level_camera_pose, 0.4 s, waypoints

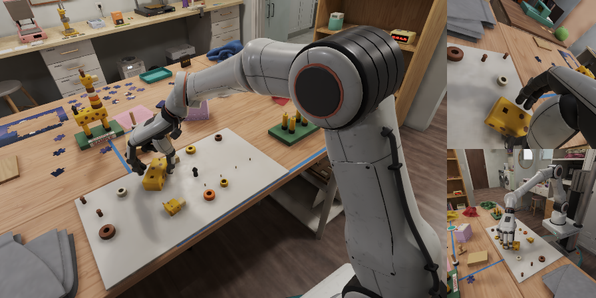R -251 535 591, -4 100 1, -99 -4 10, 67, tips 21 22 176, 34 111 178, 9 111 178, -14 57 94, -31 55 85. Base. Camera 586, -4 63 78, 100 7 0
R437634398496600501401496510067t500500500i500500500m500500500r500500500l500500500 B500500500

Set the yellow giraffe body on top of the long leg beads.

R437634398496600501401496510059t501507500i500495500m500495500l501501499
